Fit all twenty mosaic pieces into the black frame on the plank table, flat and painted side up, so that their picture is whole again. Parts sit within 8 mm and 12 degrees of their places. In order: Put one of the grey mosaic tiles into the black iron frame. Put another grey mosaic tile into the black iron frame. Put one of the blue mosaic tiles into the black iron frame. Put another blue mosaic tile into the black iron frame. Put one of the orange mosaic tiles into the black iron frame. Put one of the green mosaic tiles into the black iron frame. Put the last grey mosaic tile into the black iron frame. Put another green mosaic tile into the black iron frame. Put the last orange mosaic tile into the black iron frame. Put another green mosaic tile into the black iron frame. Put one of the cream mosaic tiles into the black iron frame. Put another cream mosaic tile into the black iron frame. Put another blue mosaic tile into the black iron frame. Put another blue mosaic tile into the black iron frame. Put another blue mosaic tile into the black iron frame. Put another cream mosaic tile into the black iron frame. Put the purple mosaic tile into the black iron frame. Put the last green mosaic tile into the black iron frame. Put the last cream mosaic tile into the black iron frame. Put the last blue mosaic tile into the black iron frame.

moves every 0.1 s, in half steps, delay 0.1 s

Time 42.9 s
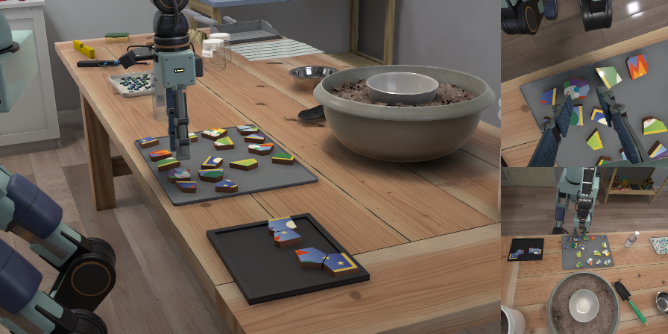C521 R460609570501600500467500594044e441454563

R443514590501486502500
R455514575501488502500
R469514551502492499500
R481514530502494499500
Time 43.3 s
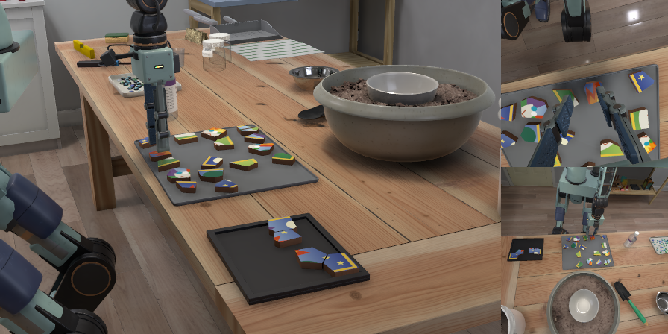C521 R450612586501600500459501591044e435457577

R490508514
R498502505501500502500
hold
hold
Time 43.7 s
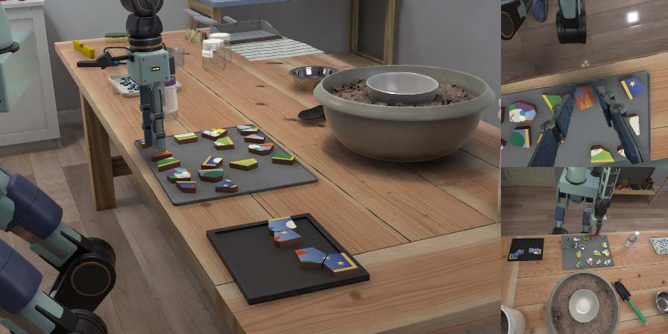C521 R448614588500600500458500591044e435458578

hold
hold
R500510500
R500518500
R500520500
